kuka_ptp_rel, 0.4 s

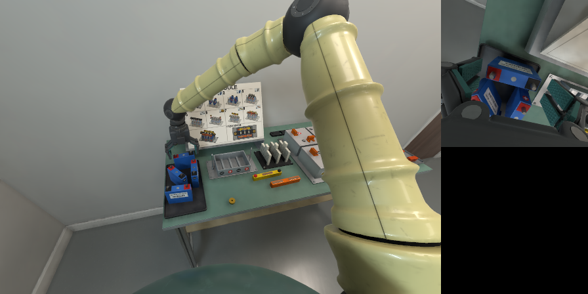R joints 126 7 43 97 -49 -52 53, 724 71 100, 0 0 -100, 13 -99 0, 112. Torso joints 620. Base. Camera 134 -13 627, 75 -12 -65, -16 -99 0

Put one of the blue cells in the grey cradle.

PTP_REL {A1 -1.68, A2 -0.67, A3 -0.82, A4 0.07, A5 -1.72, A6 2.16, A7 1.61}
